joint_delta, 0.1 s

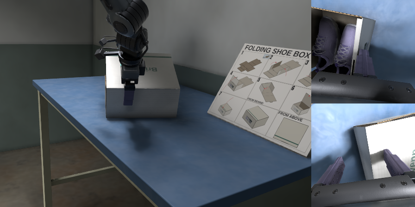R joints -53 36 -10 103 -43 -17 54, 0 -212 111, -6 54 -84, -9 83 55, 94. L joints -36 34 -60 107 12 -42 58, -22 56 110, 3 -34 -94, -10 94 -34, 0. Torso joints 709. Base. Camera 30 -1165 328, 7 96 -26, 100 -5 5

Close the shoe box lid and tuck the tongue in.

R495472472533516461499501 L500500500500499501500501 B500500500
